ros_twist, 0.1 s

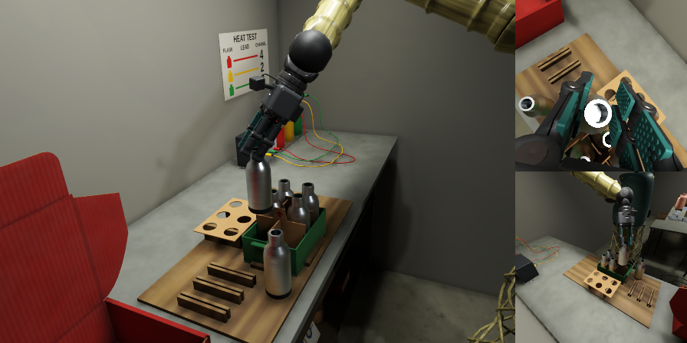R 803 -72 301, 56 12 -82, 21 -98 0, 30. Camera 736 672 555, 7 -92 -39, -100 -5 -6

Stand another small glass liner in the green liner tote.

twist: {linear: {x: 0.000, y: -0.002, z: -0.026}, angular: {x: 0.00, y: 0.00, z: 0.00}}
gripper: {position: 0.022}
